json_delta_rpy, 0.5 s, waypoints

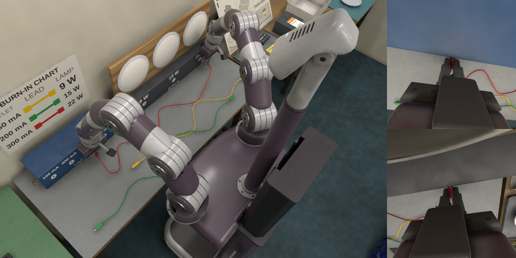R 487 -438 52, 18 0 -98, 0 -100 0, 12. L 484 245 52, 19 0 -98, 0 -100 0, 12. Base. Camera -132 469 1118, 32 -45 -84, -76 -65 6

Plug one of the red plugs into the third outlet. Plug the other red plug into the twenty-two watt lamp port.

{"right": {"position": {"x": 2.2, "y": -0.4, "z": 0.6}, "grip": 0.00}, "left": {"position": {"x": 2.5, "y": 2.2, "z": 0.2}, "rotation": {"roll": 0.0, "pitch": 0.1, "yaw": 0.1}, "grip": 0.00}}
